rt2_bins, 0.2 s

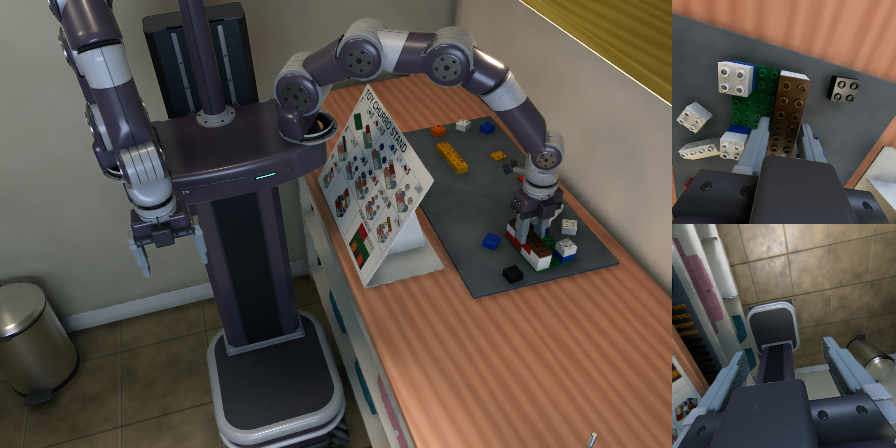R 323 -134 224, 0 0 -100, 0 -100 0, 94. L 328 616 67, 1 1 -100, 6 -100 -1, 37. Base. Camera 1152 -14 975, -73 17 -66, 27 96 -6

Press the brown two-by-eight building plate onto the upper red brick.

0 128 128 128 128 128 128 0 128 128 130 128 128 128 131 128 128 128
